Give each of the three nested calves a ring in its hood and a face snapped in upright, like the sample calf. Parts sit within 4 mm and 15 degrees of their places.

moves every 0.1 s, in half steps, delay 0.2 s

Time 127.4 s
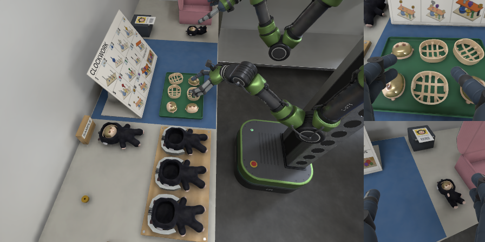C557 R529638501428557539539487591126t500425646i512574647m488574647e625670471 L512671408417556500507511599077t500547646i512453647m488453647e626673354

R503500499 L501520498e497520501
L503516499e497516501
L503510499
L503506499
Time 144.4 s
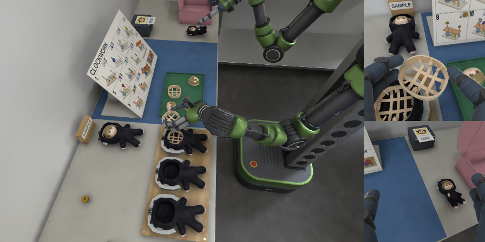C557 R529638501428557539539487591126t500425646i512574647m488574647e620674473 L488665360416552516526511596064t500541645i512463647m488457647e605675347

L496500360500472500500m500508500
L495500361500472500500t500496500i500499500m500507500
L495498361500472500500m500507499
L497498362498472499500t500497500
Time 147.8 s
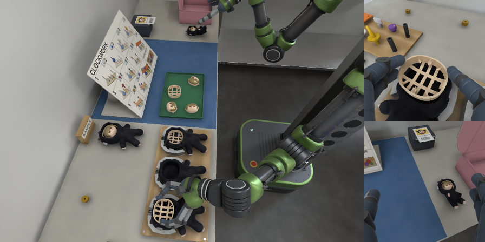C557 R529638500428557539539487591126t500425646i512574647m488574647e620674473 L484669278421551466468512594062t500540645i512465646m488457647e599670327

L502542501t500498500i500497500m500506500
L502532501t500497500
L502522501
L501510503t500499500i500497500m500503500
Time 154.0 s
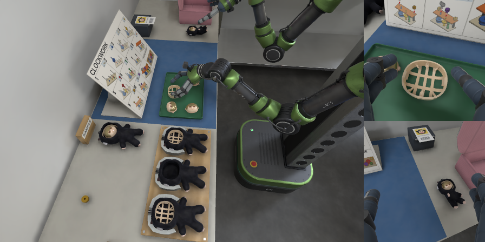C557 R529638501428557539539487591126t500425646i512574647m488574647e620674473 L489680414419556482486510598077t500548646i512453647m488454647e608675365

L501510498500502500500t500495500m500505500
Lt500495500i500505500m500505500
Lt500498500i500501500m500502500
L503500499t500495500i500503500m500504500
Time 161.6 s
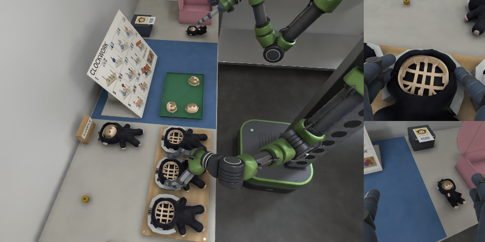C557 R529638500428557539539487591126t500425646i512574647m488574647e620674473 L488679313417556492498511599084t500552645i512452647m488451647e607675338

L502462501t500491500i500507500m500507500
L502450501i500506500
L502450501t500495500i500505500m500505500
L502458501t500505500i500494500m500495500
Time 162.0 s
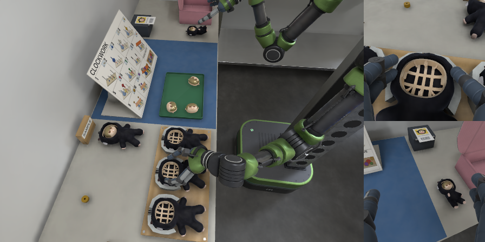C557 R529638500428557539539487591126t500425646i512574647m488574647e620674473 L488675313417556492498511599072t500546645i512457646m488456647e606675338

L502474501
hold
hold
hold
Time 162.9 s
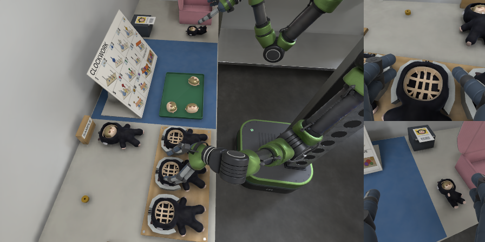C557 R529638500428557539539487591126t500425646i512574647m488574647e620674473 L489668314417556493499511599080t500549645i512452647m488452647e604674336

L535492619497524501500t500498500i500502500m500502500
L539494629497528501500t500499500i500501500m500501500
L541498634497530501500t500495500i500504500m500505500
L541506636498530499500t500497500i500503500m500503500
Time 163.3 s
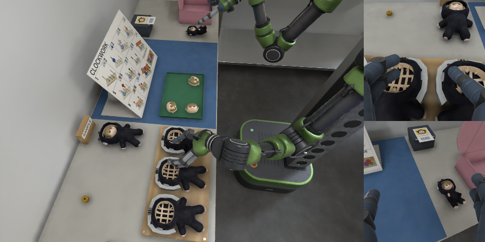C557 R529638500428557539539487591126t500425646i512574647m488574647e620674473 L492668327417556500508512599069t500543646i512458647m488457647e607675340

L541516636500530500500t500496500i500505500m500505500
L541522636500530500500t500496500i500503500m500503500
L541526634500530500500t500497500i500503500
L541528634498530499500t500497500i500502500m500502500
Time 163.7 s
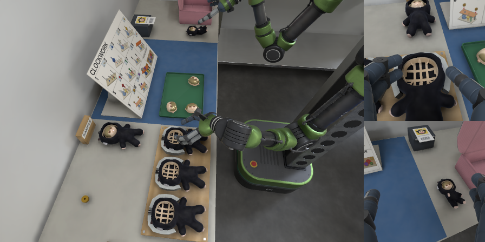C557 R529638501428557539539487591126t500425646i512574647m488574647e620674473 L499669352418556514525513596060t500539646i512462647m488462647e613677346

L538528627498530499500t500500499i500501500m500501500
L535530619497530501500t500501500
L532530605499528502500t500501500
L528530590500528500500
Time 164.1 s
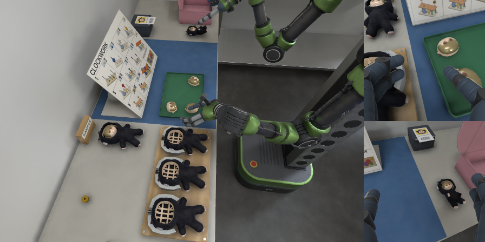C557 R529638501428557539539487591126t500425646i512574647m488574647e620674473 L505674373422556526541514590056t500537645i512464647m488464647e618678350

L522522568500522500500
L515516547500516500500
L510508528500510500500
hold
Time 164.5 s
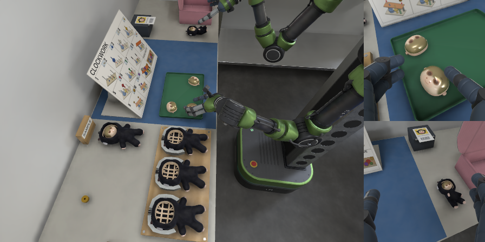C557 R529638501428557539539487591126t500425646i512574647m488574647e620674473 L509678387425556536552515584057t500538645i512464647m488464647e621679351

hold
hold
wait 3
L501500498
L502500496
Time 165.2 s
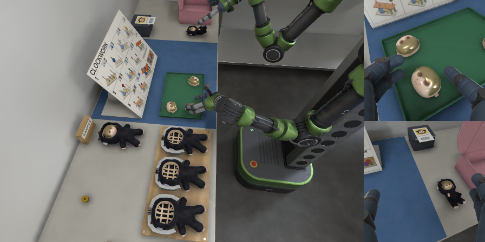C557 R529638501428557539539487591126t500425646i512574647m488574647e620674473 L510679390427556539555515582057t500537645i512464647m488464647e621679352

hold
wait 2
L502506501
L502516501
L501530503
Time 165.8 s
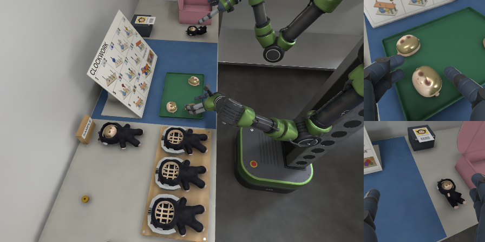C557 R529638501428557539539487591126t500425646i512574647m488574647e620674473 L510679390427556539555515582057t500537645i512464647m488464647e621679352

L501540503
L502538501
L502528501t500496500i500504500m500504500
L502516501t500495500i500505500m500505500
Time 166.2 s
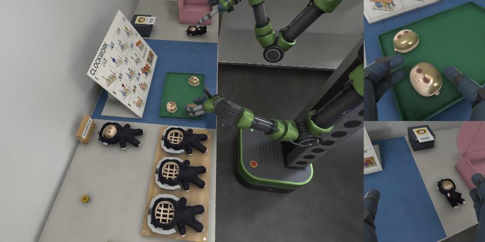C557 R529638501428557539539487591126t500425646i512574647m488574647e620674473 L510684391427556539555515582057t500537645i512464647m488464647e622679352

L502508501t500495500i500505500m500505500
Lt500495500i500505500m500505500
Lt500495500i500505500m500505500
Lt500497499i500502499m500503499
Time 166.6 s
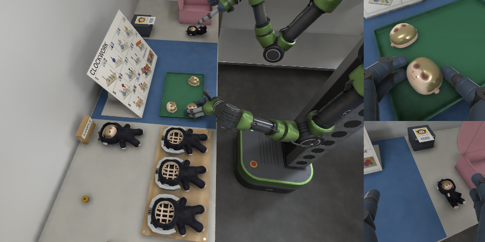C557 R529638501428557539539487591126t500425646i512574647m488574647e620674473 L510687391427556539555515582048t500533645i512468647m488468647e624679352

Lt500495499i500503499m500505499
L501500498t500492498i500504499m500508498
L501498498
L501492498t500492498i500504499m500510498
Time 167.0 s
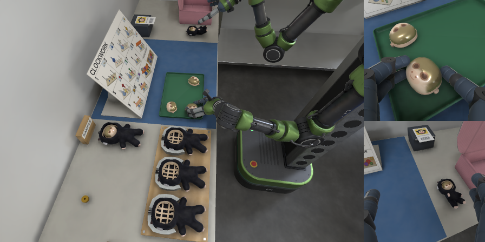C557 R529638501428557539539487591126t500425646i512574647m488574647e620674473 L510687391427556539555515582044t500531645i512472646m488468647e624679352

L503482499i500504499m500511498
L503466499t500492499
L502454501i500502500
L502454501
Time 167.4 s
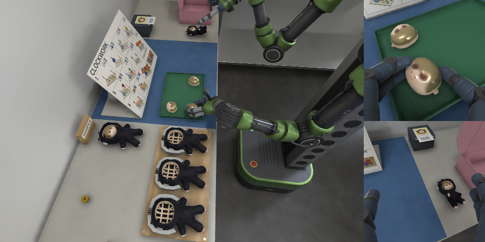C557 R529638501428557539539487591126t500425646i512574647m488574647e620674473 L510686391427556539555515582041t500530645i512475645m488468647e623679352

L502462501
L503476499
hold
L501494498
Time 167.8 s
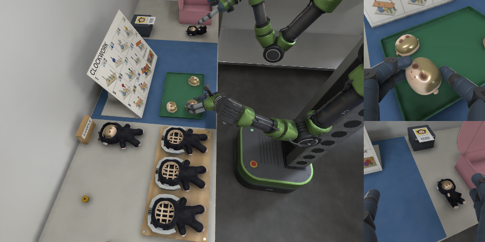C557 R529638501428557539539487591126t500425646i512574647m488574647e620674473 L510679391427556539555515582041t500530645i512475646m488468647e621679352

hold
hold
hold
L498496490502494501500
L495492476502486501500
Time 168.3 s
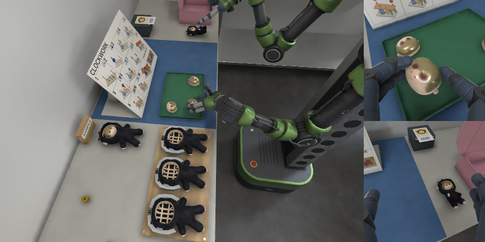C557 R529638501428557539539487591126t500425646i512574647m488574647e620674473 L510678391427556539555515582041t500530645i512475646m488468647e620678352

L489484454500474500500
L484478435499464502500
L480472418499456502500
L477472410500450500500
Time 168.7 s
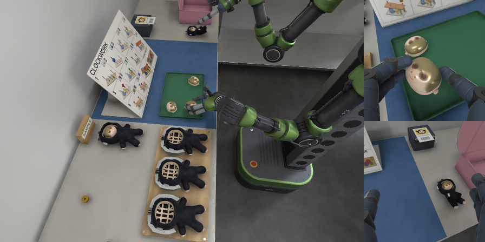C557 R529638501428557539539487591126t500425646i512574647m488574647e620674473 L509677386424556533548515586041t500530645i512475646m488468647e621679351

L475470405500448500500
L473470404500448500500
L473470404499448502500
L473472404499446502500
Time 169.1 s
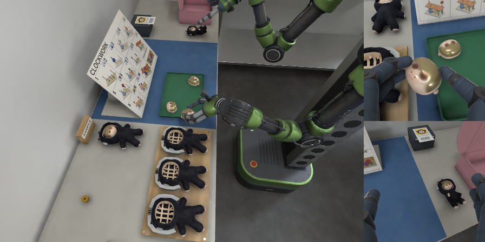C557 R529638501428557539539487591126t500425646i512574647m488574647e620674473 L505673373418556514527515595041t500530645i512475646m488468647e623679351

L473478404500446500500
L473484404500446500500
L472490401500448500500
L472496401499448502500
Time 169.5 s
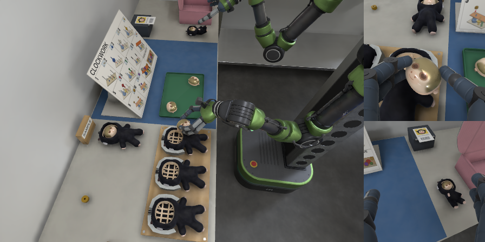C557 R529638501428557539539487591126t500425646i512574647m488574647e620674473 L500669355418556487494515599041t500530645i512475646m488468647e621679351

L471498399499448502500
L470500401499448502500
L470500401500448500500
L472502401500448500500
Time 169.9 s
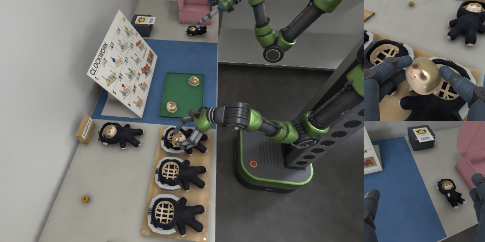C557 R529638501428557539539487591126t500425646i512574647m488574647e620674473 L495668339425556464466515593041t500530645i512475646m488468647e617678350

L473506404498448499500
L474508411498452499500
L478510428500460500500
L485508448499472502500
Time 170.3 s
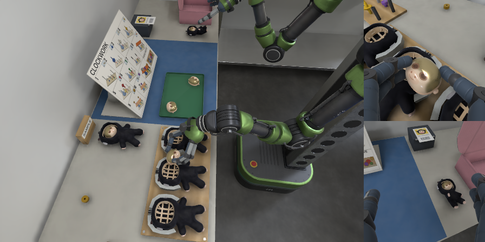C557 R529638501428557539539487591126t500425646i512574647m488574647e620674473 L490669322439556444441515579041t500530645i512475646m488468647e611677349

L493504469499484502500
hold
hold
hold
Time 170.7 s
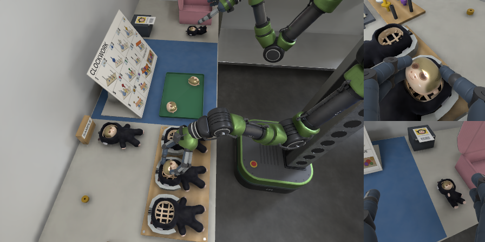C557 R529638501428557539539487591126t500425646i512574647m488574647e620674473 L488670314448556435429515569041t500530645i512475646m488468647e606675348

hold
L500506500
L500516500
L503526499
L503530499500502500500
L503524499
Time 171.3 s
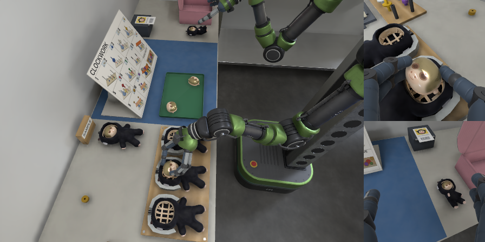C557 R529638501428557539539487591126t500425646i512574647m488574647e620674473 L488671313449556435429515569041t500530645i512475646m488468647e606675348

L502518501t500494499m500508499
L503508499t500498500i500501500m500503500
Lt500501500i500499500m500499500
L503498497t500502500i500498500m500498500
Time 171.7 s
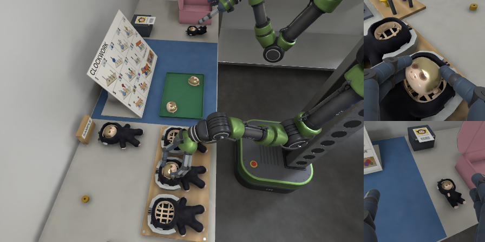C557 R529638501428557539539487591126t500425646i512574647m488574647e620674473 L488676313448556435430515569041t500530645i512475646m488468647e608676348

L503496497t500503500i500496500m500497500
L503486497t500504500i500495500m500496500
L503474499t500507500i500490501m500493500
L502464501m500497500
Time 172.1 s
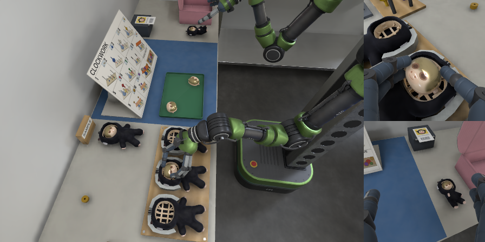C557 R529638501428557539539487591126t500425646i512574647m488574647e620674473 L488676313448556435430515569045t500532645i512473646m488466647e608676348

L502464501i500493500
L502472501
Li500498500
hold
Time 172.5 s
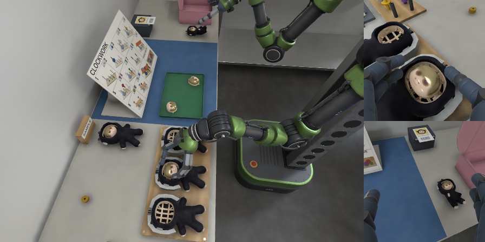C557 R529638501428557539539487591126t500425646i512574647m488574647e620674473 L488672313448556435430515569058t500538645i512464647m488461647e606676348

hold
hold
L509496493
L519494486
L533494477
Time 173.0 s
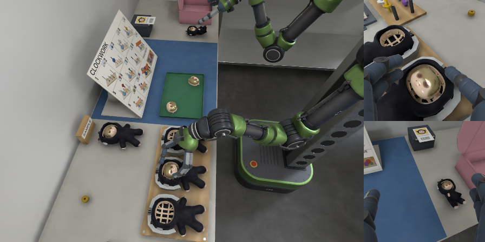C557 R529638501428557539539487591126t500425646i512574647m488574647e620674473 L488670313448556435430515569060t500539645i512462647m488462647e605675348

L543492470
L545498471
L538504472
L525512482
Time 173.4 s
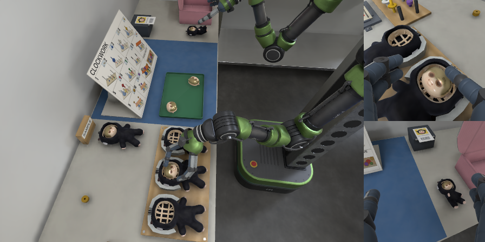C557 R529638501428557539539487591126t500425646i512574647m488574647e620674473 L493669309448556435430515569060t500539645i512462647m488462647e608676347

L515516489
L508520497
L503522499
L502522501
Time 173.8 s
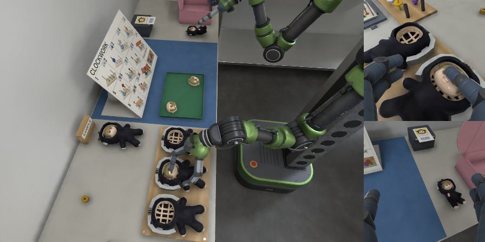C557 R529638501428557539539487591126t500425646i512574647m488574647e620674473 L497670306448556435430515569060t500539645i512462647m488462647e613677347

L502522501
hold
Lt500502501
Lt500503501
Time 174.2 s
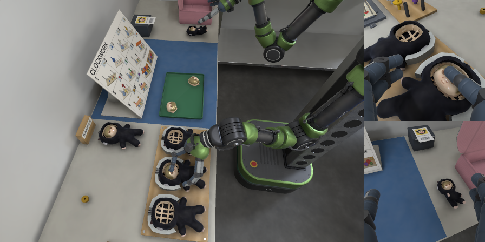C557 R529638501428557539539487591126t500425646i512574647m488574647e620674473 L497672306447555435429514569058t500537645i512462647m488462647e614677347

hold
Lt500504501
hold
L503504499
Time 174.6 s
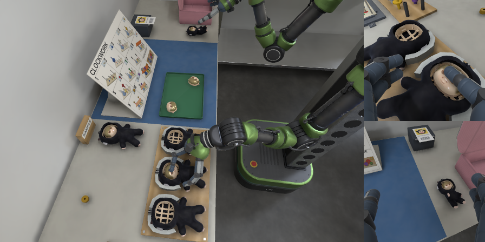C557 R529638501428557539539487591126t500425646i512574647m488574647e620674473 L497672306447555435429513569058t500537645i512462647m488462647e614677347

L503488499t500504500
L502476501t500504500i500499500m500500499
L501470503t500504500
L503468519
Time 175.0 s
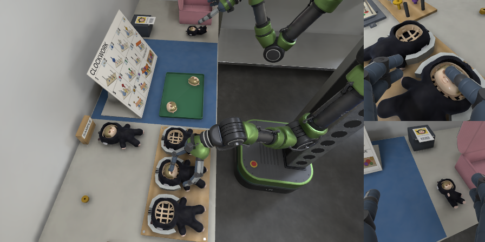C557 R529638501428557539539487591126t500425646i512574647m488574647e620674473 L497671306447555435429514569061t500540646i512462647m488462647e614677347

L507466544t500499500
L511472576t500498500
L516480606500502500500t500497500
L518488627
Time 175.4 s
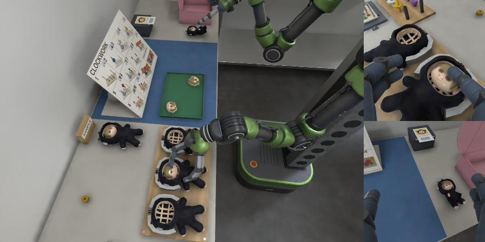C557 R529638500428557539539487591126t500425646i512574647m488574647e620674474 L497667310448556435430515569063t500542646i512461647m488462646e612677347

L520492638
L520494643
L520494643
L520496643502502501500
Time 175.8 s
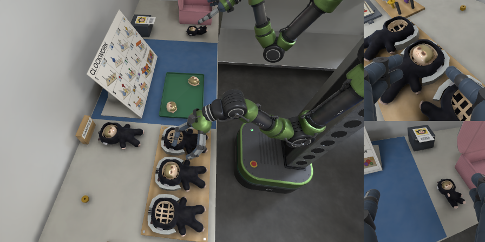C557 R529638501428557539539487591126t500425646i512574647m488574647e620674473 L500665330448556436430515570061t500540646i512461647m488462646e614677351

L520500643
L521506641
L521514641500502500500
L521520641
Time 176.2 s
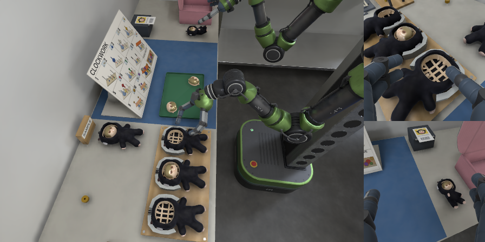C557 R529638501428557539539487591126t500425646i512574647m488574647e620674473 L503664354447556436430515570061t500540646i512461647m488462646e614677356

L521522641
L519524640502502501500
L520526638
L520526638
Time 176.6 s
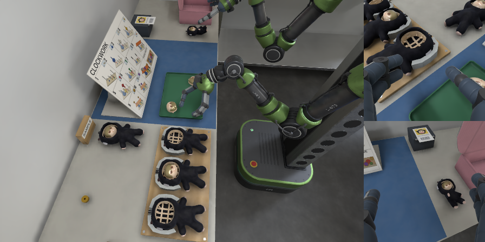C557 R529638501428557539539487591126t500425646i512574647m488574647e620674473 L506668377447555436431515571061t500540646i512461647m488462646e613677361

L522524639500502500500
L521524637
L521524632500504500500
L518524622
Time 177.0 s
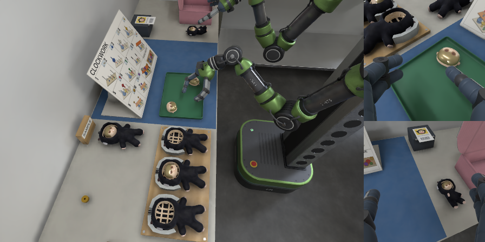C557 R529638501428557539539487591126t500425646i512574647m488574647e620674473 L509672400446555437431515571061t500540646i512461647m488462646e610675369

L516522611
L515522599503502499500
L514520590
L512518574
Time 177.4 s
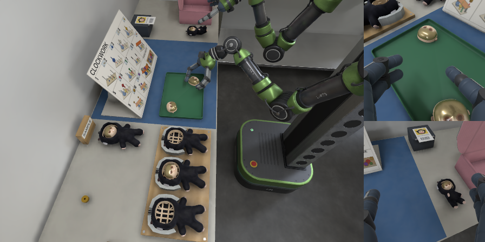C557 R529638501428557539539487591126t500425646i512574647m488574647e620674473 L512676419445555437432515572061t500540646i512461647m488462646e608672379

L510512558502502501500
L508508538
hold
hold
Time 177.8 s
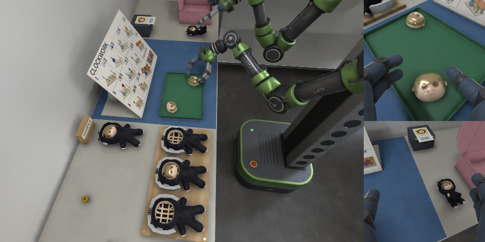C557 R529638501428557539539487591126t500425646i512574647m488574647e620674473 L513679432445556438433514573061t500540646i512461647m488462646e606668386

hold
hold
L501506498
L501516498
L501530498
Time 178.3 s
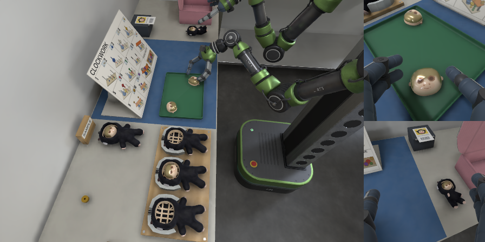C557 R529638501428557539539487591126t500425646i512574647m488574647e620674473 L514679433445556438433514573061t500540646i512461647m488462646e606668387

L501538498
L501538498
L501528498t500496499i500504500m500504500
L501518498t500495499i500505500m500505500
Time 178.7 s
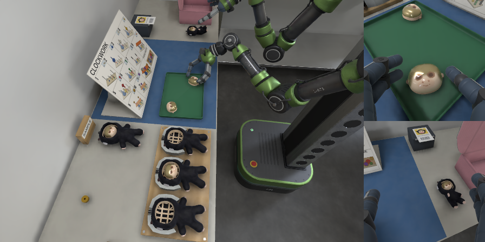C557 R529638501428557539539487591126t500425646i512574647m488574647e620674473 L513684434445556438433514573061t500540646i512461647m488462646e606668387

Lt500495500i500505500
Lt500499500i500505500m500505500
Lt500501500i500505500m500500501
Lt500498500i500501500m500501500
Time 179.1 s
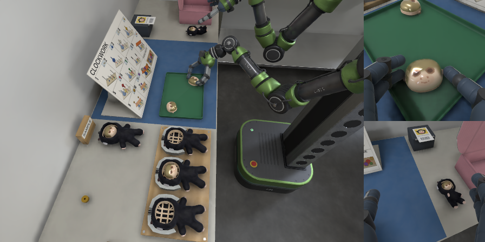C557 R529638501428557539539487591126t500425646i512574647m488574647e620674473 L513687434444556438433514573054t500536645i512466647m488465646e606669386

Lt500494499i500502499m500504499
Lt500490499i500504499m500507499
Lm500507499
L501492498i500504499m500508499
L502484496t500494499i500504500m500510499
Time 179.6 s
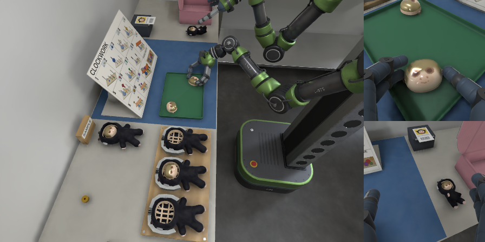C557 R529638501428557539539487591126t500425646i512574647m488574647e620674473 L513687434444556438433514573049t500534645i512469646m488465646e606669386

L501466498t500492499
L501454498t500492499i500503500
L503454499i500503500m500509499
L503462499m500510499
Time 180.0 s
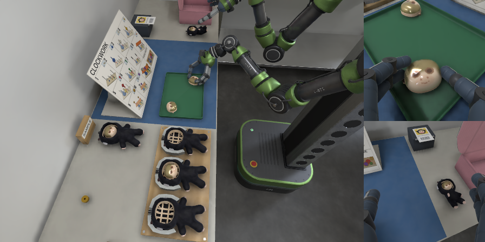C557 R529638501428557539539487591126t500425646i512574647m488574647e620674473 L513686434444556438433514573044t500531645i512473645m488466646e606668387

L503476499i500501500m500510499
L501486498t500495499m500509499
Lt500496499i500499500m500508499
Lt500497499i500498500m500507499
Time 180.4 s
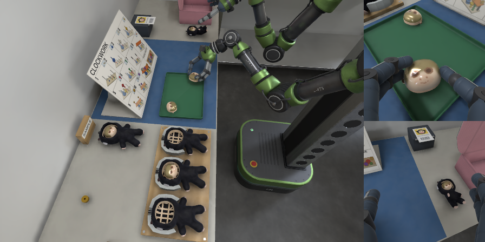C557 R529638501428557539539487591126t500425646i512574647m488574647e620674473 L513679434445556438433514573042t500530645i512476646m488466647e605668388

hold
hold
L500494485500504500500t500495499i500501500m500508499
L496490468500510500500t500494499i500502500m500509499
L488482436500522500500t500493499m500510499
